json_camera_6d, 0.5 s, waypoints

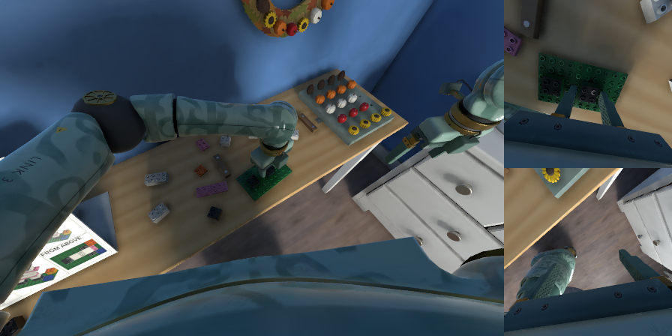R 408 -32 459, 0 47 88, 99 -12 6, 110. L 52 1 563, -1 47 89, 77 -56 30, 42. Base. Camera 530, 0 -47 -88
{"right": {"position": [0.408, -0.032, 0.459], "rotation": [-0.134, -0.875, 0.466, 0.991, -0.120, 0.060], "gripper": 0.110}, "left": {"position": [0.052, 0.001, 0.563], "rotation": [-0.639, -0.683, 0.355, 0.769, -0.563, 0.301], "gripper": 0.042}, "base": [0.000, 0.000, 0.000]}

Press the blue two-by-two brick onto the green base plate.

{"right": {"position": [0.408, -0.032, 0.460], "rotation": [-0.134, -0.873, 0.468, 0.991, -0.118, 0.062], "gripper": 0.110}, "left": {"position": [-0.006, -0.023, 0.488], "rotation": [-0.569, -0.726, 0.385, 0.822, -0.501, 0.270], "gripper": 0.047}, "base": [0.000, 0.000, 0.000]}
